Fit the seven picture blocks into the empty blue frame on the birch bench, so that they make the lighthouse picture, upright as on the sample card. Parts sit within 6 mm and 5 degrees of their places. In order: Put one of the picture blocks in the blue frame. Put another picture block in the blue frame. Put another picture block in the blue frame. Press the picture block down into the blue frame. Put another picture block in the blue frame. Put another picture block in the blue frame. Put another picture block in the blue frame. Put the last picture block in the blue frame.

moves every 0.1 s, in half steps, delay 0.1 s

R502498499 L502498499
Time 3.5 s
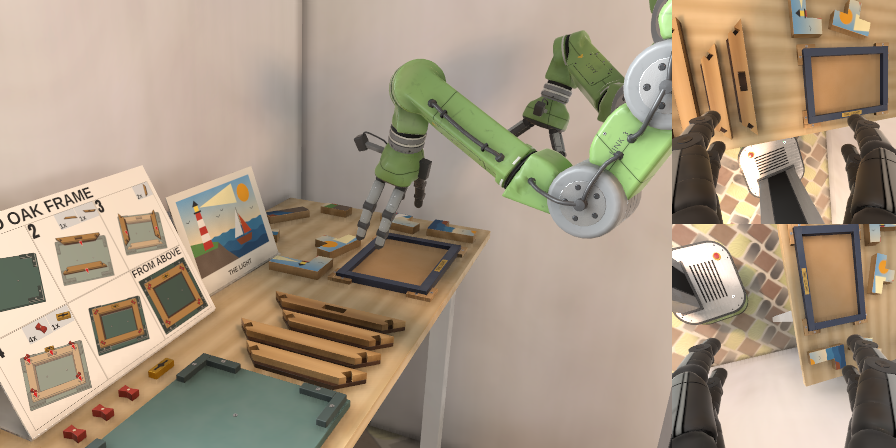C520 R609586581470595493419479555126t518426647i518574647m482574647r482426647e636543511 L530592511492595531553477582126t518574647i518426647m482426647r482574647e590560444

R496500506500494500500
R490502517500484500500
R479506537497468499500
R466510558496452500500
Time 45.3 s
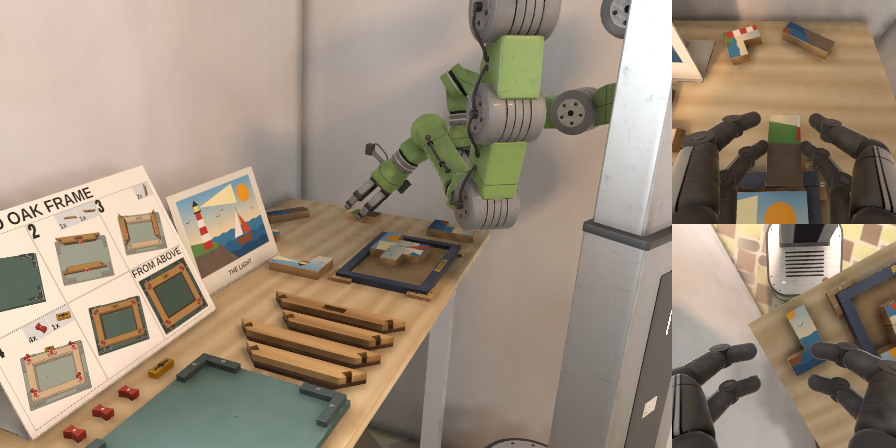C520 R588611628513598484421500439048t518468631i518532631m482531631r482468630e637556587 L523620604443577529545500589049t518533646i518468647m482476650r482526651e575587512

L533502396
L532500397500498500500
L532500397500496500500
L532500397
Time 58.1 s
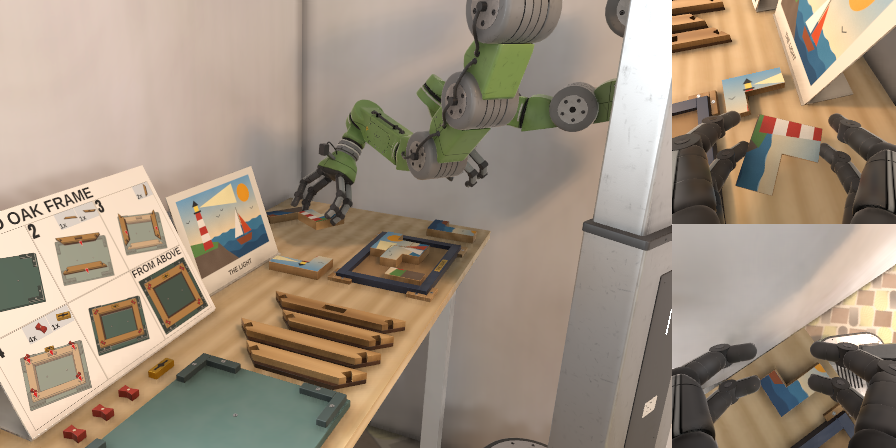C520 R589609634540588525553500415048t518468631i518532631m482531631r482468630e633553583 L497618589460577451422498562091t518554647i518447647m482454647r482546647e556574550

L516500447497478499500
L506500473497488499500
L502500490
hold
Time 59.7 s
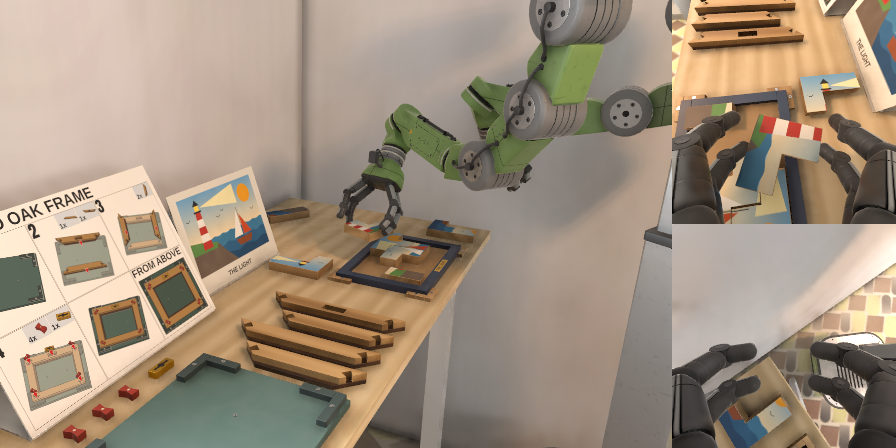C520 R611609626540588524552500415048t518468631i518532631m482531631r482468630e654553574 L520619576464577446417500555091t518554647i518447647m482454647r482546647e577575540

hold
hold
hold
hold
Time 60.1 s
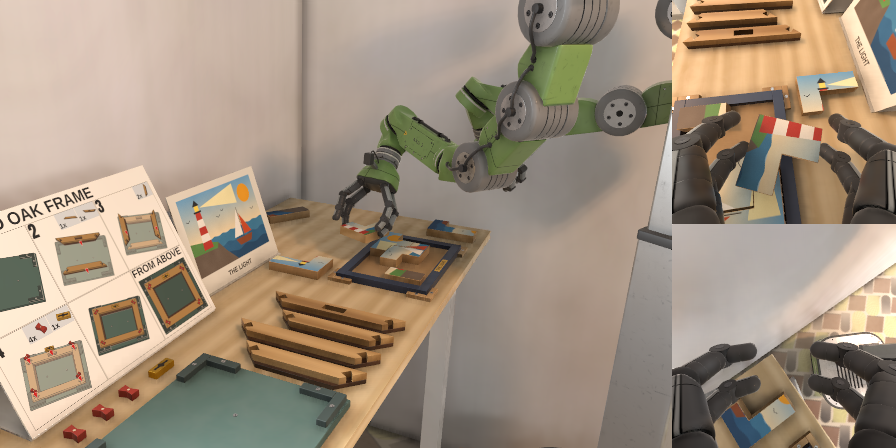C520 R611609625540588525552500415048t518468631i518532631m482531631r482468630e654553574 L521618575464577447417499555091t518554647i518447647m482454647r482546647e577575539

hold
hold
hold
L511500491500496500500
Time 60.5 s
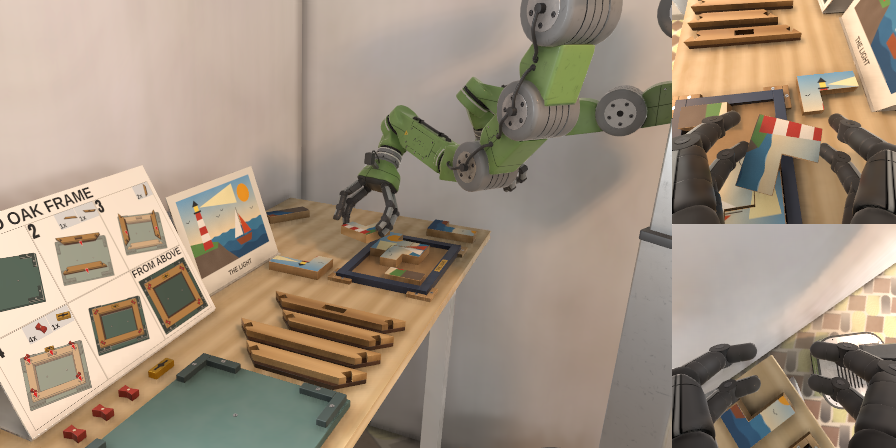C520 R610609626540588524552500415048t518468631i518532631m482531631r482468630e654553574 L520619576465577446417500555091t518554647i518447647m482454647r482546647e577575540

L522500482500490500500
L533504475500482500500
L539506470500476500500
L547510462500470500500
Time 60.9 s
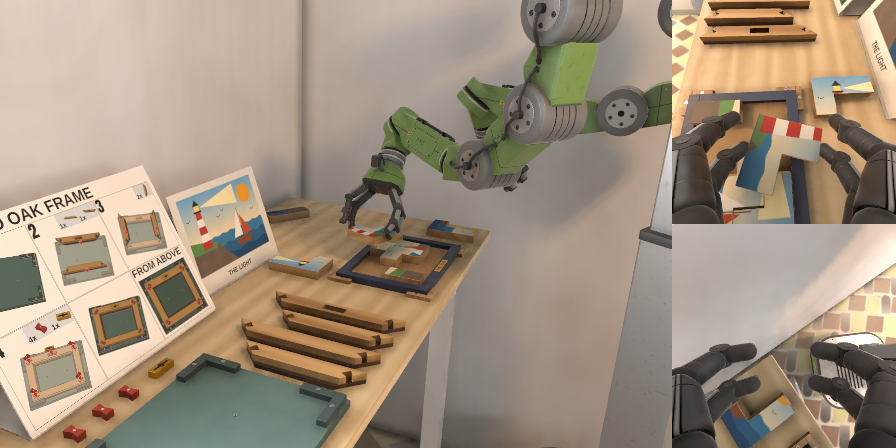C520 R611609626540588524552500415048t518468631i518532631m482531631r482468630e654553574 L527620571471577443411499545091t518554647i518447647m482454647r482546647e579572537

L553514455500466500500
L552518458499468498500
L542522466499474498500
L528522479499482498500
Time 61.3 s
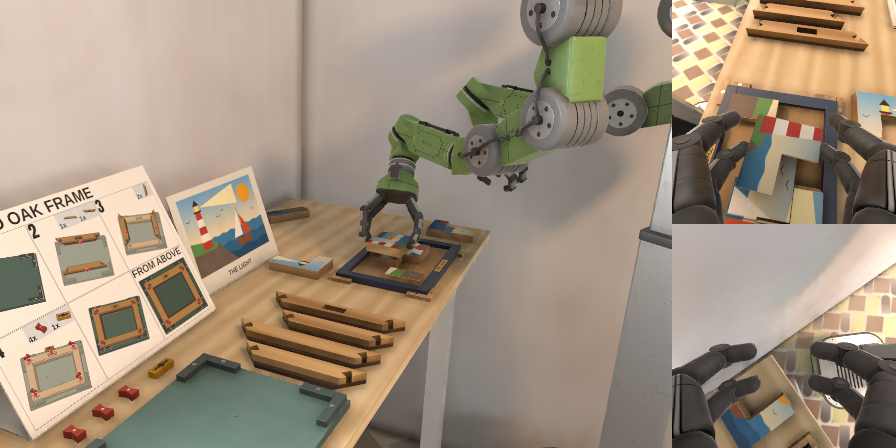C520 R611609626540588524552500415048t518468631i518532631m482531631r482468630e654553574 L536623563483577438404500527091t518554647i518447647m482454647r482546647e581566533

L513520490
L505514496
hold
hold
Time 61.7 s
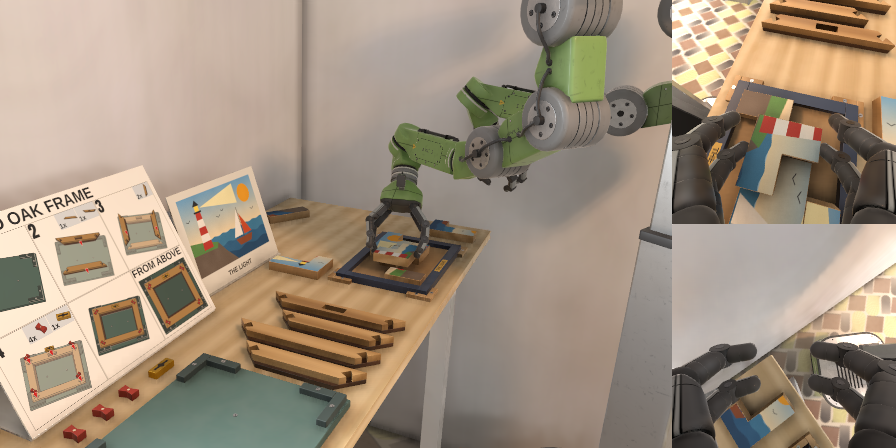C520 R611609626540588524552500415048t518468631i518532631m482531631r482468630e654553574 L539627561487577437402500521091t518554647i518447647m482454647r482546647e581566532

hold
hold
L503500497501500502500e500494500
L505502496e501496497
L505508496e502500499
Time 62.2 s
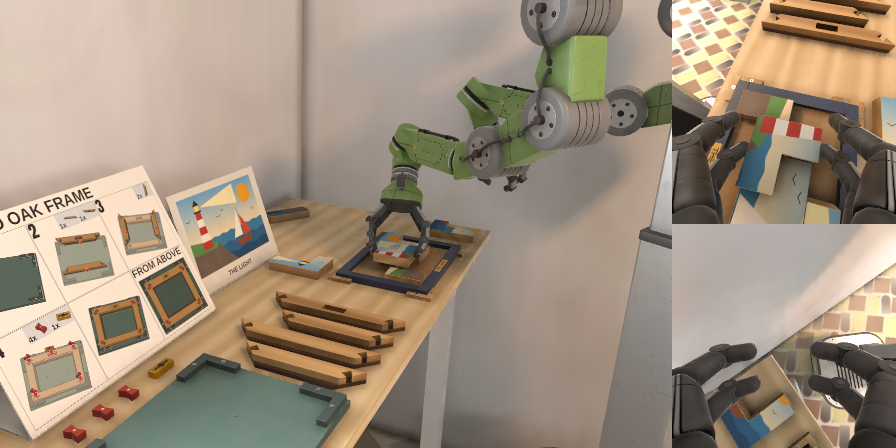C520 R611609626540588524552500415048t518468631i518532631m482531631r482468630e654552574 L539627561486577437402500521091t518554647i518447647m482454647r482546647e581566532

L504514498e498506501
L502516499e497506503
L500516500e497504503
L500516500e497502503
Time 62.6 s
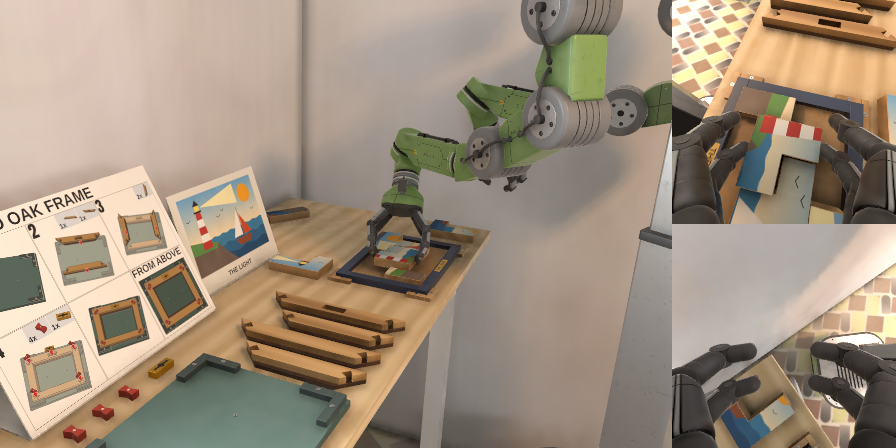C520 R611609626540588524552500415048t518468631i518532631m482531631r482468630e654553574 L539630561486577437402500521091t518554647i518447647m482454647r482546647e581567532

L500512500e497502503
L500508500
L500504500
hold
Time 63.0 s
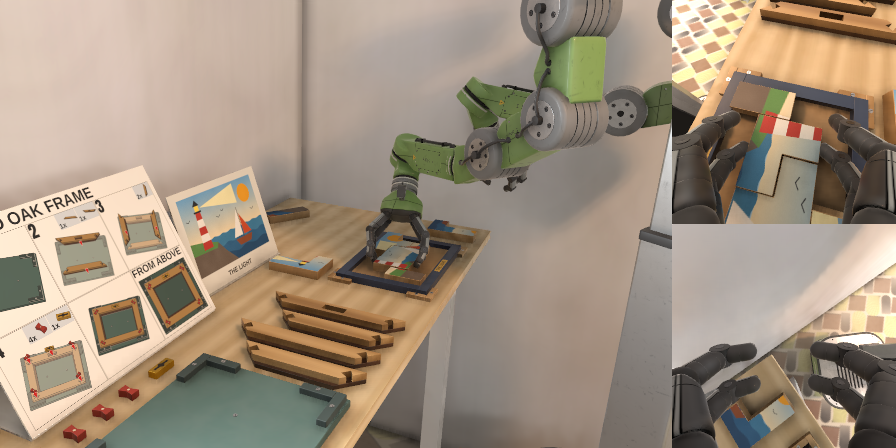C520 R611609626540588524552500415048t518468631i518532631m482531631r482468630e654553574 L539633561486577437402500521091t518554647i518447647m482454647r482546647e581567533

hold
hold
Lm500487500r500510500
Lm500483498r500514499
Lm500480497r500517498
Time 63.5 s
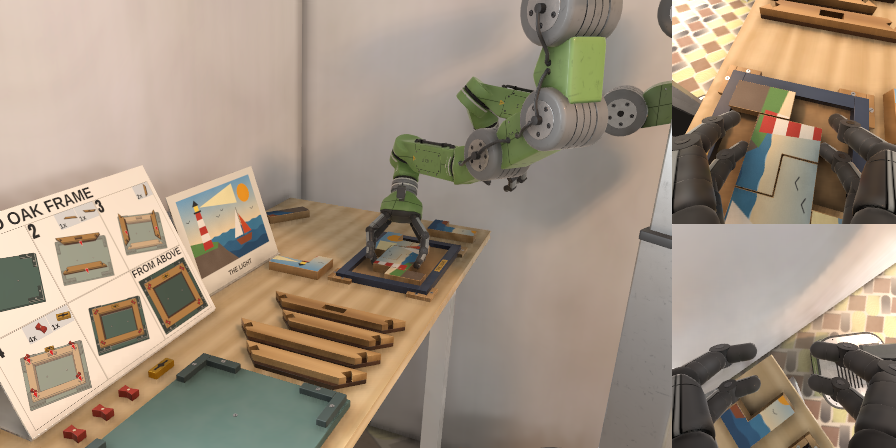C520 R611609626540588524552500415048t518468631i518532631m482531631r482468630e654553574 L539633561486577437402500521091t518554647i518447647m482451648r482548647e581567533

L501500497m500491498r500508499
Lm500503500r500499500
Lm500508501r500494501
Lm500508501
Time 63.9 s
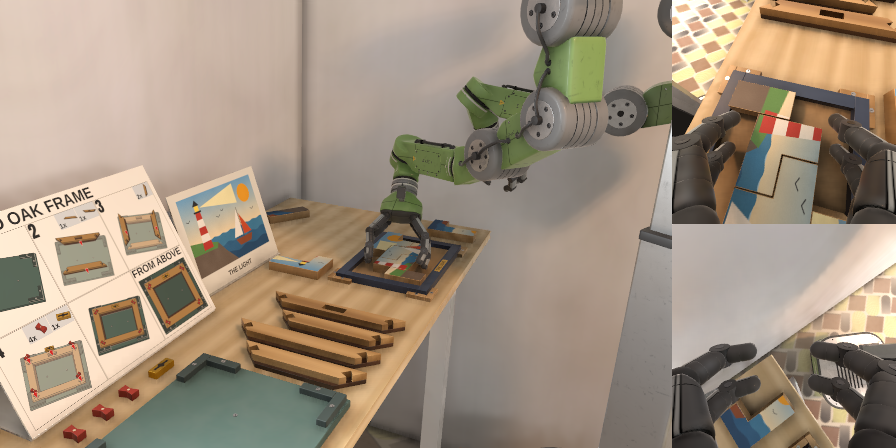C520 R611609626540588524552500415048t518468631i518532631m482531631r482468630e654553574 L539633561486577437402500521091t518554647i518447647m482441646r482558647e581568533

hold
Lr500498500
hold
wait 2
L502484499
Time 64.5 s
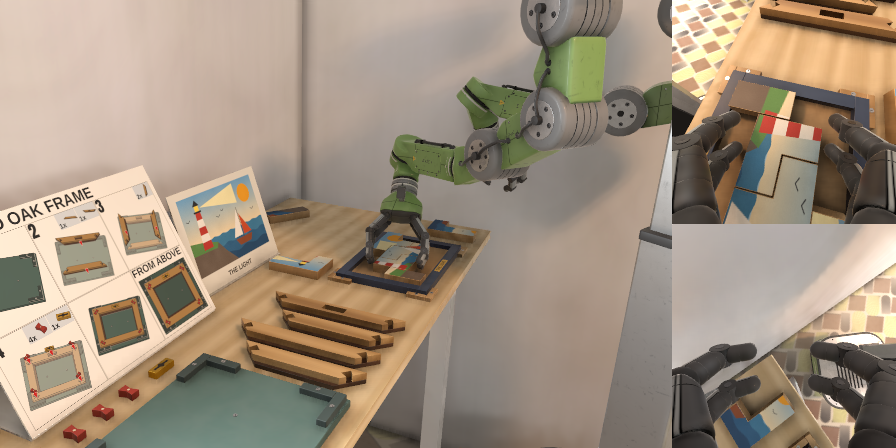C520 R611609626540588524552500415048t518468631i518532631m482531631r482468630e654553574 L539633561486577437402500521091t518554647i518447647m482446647r482554647e581568533

L502468499
L502446499
L502434499
L502440499500500500500
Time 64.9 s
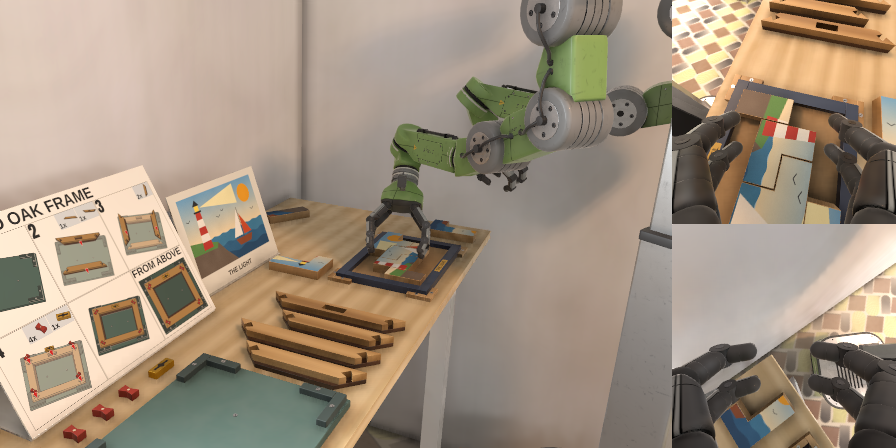C520 R611609626540588524552500415048t518468631i518532631m482531631r482468630e654553574 L539623561486577438402499521091t518554647i518447647m482446647r482554647e581561532

L501458497
L501476497
hold
hold
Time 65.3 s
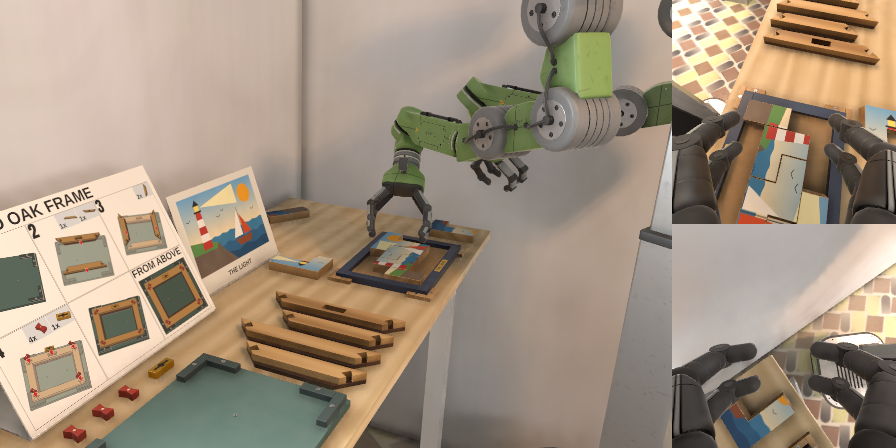C520 R611609626540588524552500415048t518468631i518532631m482531631r482468630e654553574 L539617561486577438402499522091t518554647i518447647m482446647r482554647e582557532

hold
hold
B501501506
B503504517
L499500498 B505508530
